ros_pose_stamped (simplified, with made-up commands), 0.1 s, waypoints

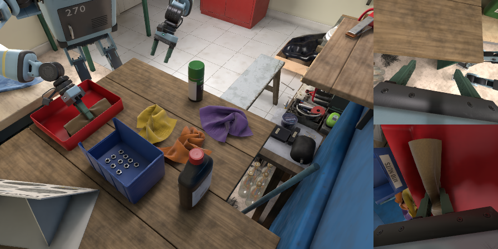R 614 -238 34, 64 20 -75, -71 -22 -67, 19. L 432 199 38, 12 -55 -83, -98 -20 -1, 88. Base. Camera 1390 -309 750, -54 38 -75, 58 81 -1
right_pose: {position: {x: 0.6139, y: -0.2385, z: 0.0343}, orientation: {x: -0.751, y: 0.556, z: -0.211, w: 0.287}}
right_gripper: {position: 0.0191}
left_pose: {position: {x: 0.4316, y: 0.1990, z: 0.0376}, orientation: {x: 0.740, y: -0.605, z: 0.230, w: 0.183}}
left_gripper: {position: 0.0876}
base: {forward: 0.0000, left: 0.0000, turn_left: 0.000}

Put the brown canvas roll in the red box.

right_pose: {position: {x: 0.6100, y: -0.2400, z: 0.0318}, orientation: {x: -0.741, y: 0.550, z: -0.227, w: 0.311}}
right_gripper: {position: 0.0154}
base: {forward: 0.0000, left: -0.0002, turn_left: 0.000}
